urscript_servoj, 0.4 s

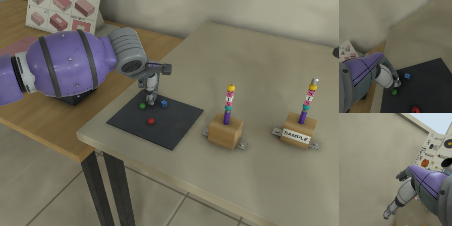R joints 50 39 33 137 47 -73 109, 488 -339 334, 78 61 12, 62 -78 -10, 96, tips 15 -12 123, 21 106 124, 4 106 125, -13 107 122. L joints 116 12 -89 58 54 -67 60, 716 43 18, 2 0 -100, -99 -12 -2, 2, tips 15 -33 124, 16 -56 126, 6 -44 72, -10 -40 64. Torso joints 381. Camera 130 -214 500, 72 26 -64, 32 -95 -3
servoj([0.8734, 0.6866, 0.5831, 2.3914, 0.8242, -1.2692, 1.8956]) # right
rq_move(0) # right
set_thumb([0.015, -0.012, 0.123]) # right
set_index([0.021, 0.106, 0.124]) # right
set_middle([0.004, 0.106, 0.125]) # right
set_ring([-0.013, 0.107, 0.122]) # right
servoj([2.0224, 0.2126, -1.5469, 1.0091, 0.9408, -1.1633, 1.0491]) # left
rq_move(249) # left
set_thumb([0.015, -0.033, 0.124]) # left
set_index([0.016, -0.056, 0.126]) # left
set_middle([0.006, -0.044, 0.072]) # left
set_ring([-0.010, -0.040, 0.064]) # left
set_torso([0.381])

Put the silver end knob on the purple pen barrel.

servoj([0.8824, 0.6933, 0.5824, 2.3908, 0.8270, -1.2740, 1.9010]) # right
servoj([2.0634, 0.2163, -1.5780, 1.0215, 0.9808, -1.1680, 1.0571]) # left
rq_move(255) # left
set_thumb([0.016, -0.041, 0.123]) # left
set_index([0.017, -0.050, 0.124]) # left
set_middle([0.006, -0.044, 0.069]) # left
set_ring([-0.010, -0.040, 0.061]) # left
set_torso([0.379])
